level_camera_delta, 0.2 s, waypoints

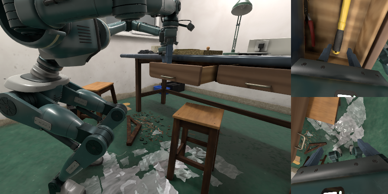R 105 29 646, 0 100 0, -10 0 -100, 110. L 159 78 1019, 15 99 -8, -78 6 -63, 50. Camera 768, 0 31 95, 100 -1 0

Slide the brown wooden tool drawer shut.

R500500500 L501509501501500500500
